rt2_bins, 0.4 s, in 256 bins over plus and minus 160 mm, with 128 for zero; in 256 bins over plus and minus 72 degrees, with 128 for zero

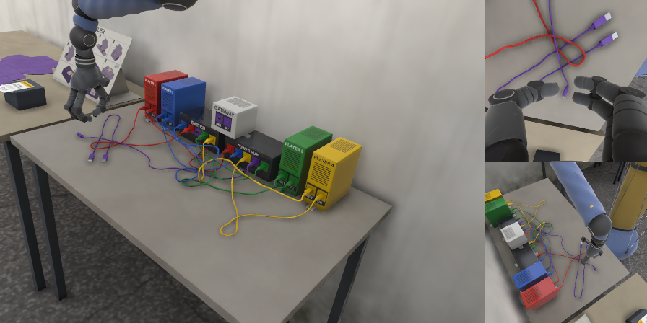R 720 -336 91, 0 0 -100, -86 51 0, 22, tips 0 -23 158, 15 22 160, -15 22 160. Base. Camera -518 -732 673, 86 -9 -50, -4 -99 11

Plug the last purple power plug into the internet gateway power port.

0 145 157 120 128 129 135 218 128 128 128 128 128 128 128 128 128 128 128 128
